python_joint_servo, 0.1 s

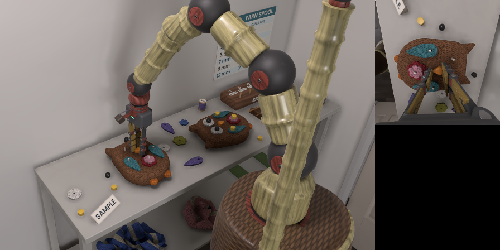R joints 5 28 28 92 0 32 96, 604 -44 83, 0 0 -100, 98 -18 0, 26. Torso joints 249. Base. Camera -203 863 1085, 45 -67 -59, -80 -59 7
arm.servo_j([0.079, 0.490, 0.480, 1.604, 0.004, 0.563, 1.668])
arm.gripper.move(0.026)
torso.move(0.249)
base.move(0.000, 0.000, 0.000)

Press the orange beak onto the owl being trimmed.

arm.servo_j([0.080, 0.490, 0.479, 1.603, 0.004, 0.564, 1.667])
arm.gripper.move(0.000)
